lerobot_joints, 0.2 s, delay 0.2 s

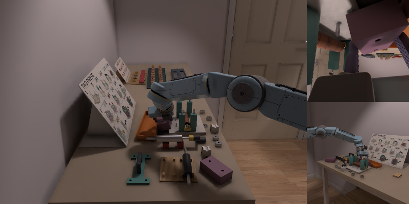R joints -7 78 16 33 -75 76 -130, 825 49 51, 30 -48 -82, 67 72 -17, 56. Torso joints 580. Base. Camera 127 605 529, 76 -51 -41, -57 -82 -3
{"j1.pos": -7.3, "j2.pos": 78.3, "j3.pos": 16.1, "j4.pos": 33.5, "j5.pos": -75.5, "j6.pos": 76.0, "j7.pos": -129.6, "grip.pos": 78, "t1.pos": 579.7, "forward.pos": 0.0, "left.pos": 0.0, "turn_left.pos": 0.0}

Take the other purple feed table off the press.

{"j1.pos": -7.3, "j2.pos": 77.5, "j3.pos": 16.0, "j4.pos": 33.8, "j5.pos": -75.3, "j6.pos": 76.5, "j7.pos": -130.0, "grip.pos": 24, "t1.pos": 579.8, "forward.pos": 0.0, "left.pos": 0.0, "turn_left.pos": 0.0}
